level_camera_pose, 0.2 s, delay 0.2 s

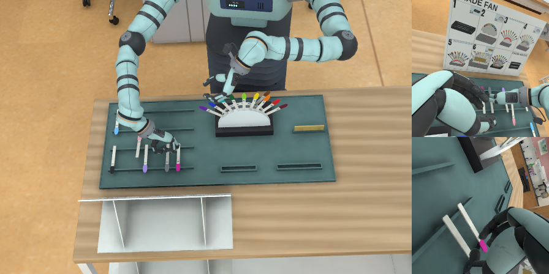R -224 1561 1024, 0 95 -31, 100 0 1, 10, tips 14 23 90, 15 55 91, 5 37 62. L -73 1323 1099, -86 46 20, -10 -54 83, 20, tips 13 -23 104, 20 -56 105, 5 -55 105. Base. Camera 1605, -5 82 57, 100 6 0
R444890506500595469600500501010t500500500i500500500m500500500 L482831525414546520490446583020t500500500i500500500m500500500 B500500500

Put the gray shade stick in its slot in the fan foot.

R444890506499595469600501501010i500499500m500500501 L482831525414546520491446583020
